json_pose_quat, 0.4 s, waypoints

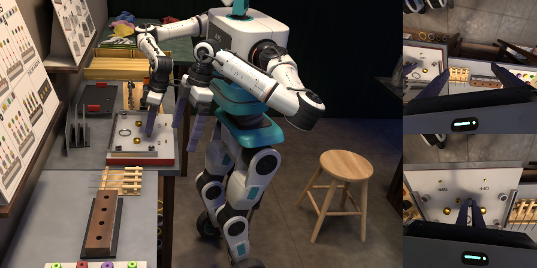R 418 50 69, 16 -7 -98, 44 90 1, 11. L 395 350 212, 22 0 -98, 0 100 0, 128. Base. Camera 746 1279 806, -35 -79 -51, -93 37 7
{"right": {"position": [0.418, 0.050, 0.069], "rotation": [0.088, 0.228, 0.970, -0.017], "gripper": 0.011}, "left": {"position": [0.395, 0.350, 0.212], "rotation": [0.109, 0.001, 0.994, 0.001], "gripper": 0.128}, "base": [0.000, 0.000, 0.000]}

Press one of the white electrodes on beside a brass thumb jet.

{"right": {"position": [0.418, 0.050, 0.072], "rotation": [0.084, 0.227, 0.970, -0.017], "gripper": 0.000}, "left": {"position": [0.396, 0.351, 0.212], "rotation": [0.108, 0.001, 0.994, 0.000]}}
